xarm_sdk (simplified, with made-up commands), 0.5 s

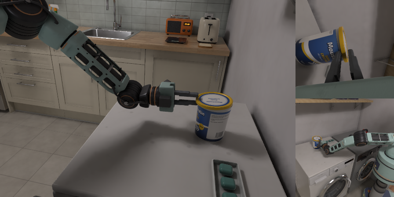R 838 -153 126, 70 -71 7, -5 5 100, 17. Camera 368 -558 415, 50 75 -44, 84 -54 4
arm.set_servo_cartesian([838.3, -152.7, 125.8, 86.0, -0.3, 44.5])
arm.set_gripper_position(175)

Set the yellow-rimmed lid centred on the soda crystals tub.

arm.set_servo_cartesian([831.1, -145.1, 123.0, 89.5, -0.4, 44.4])
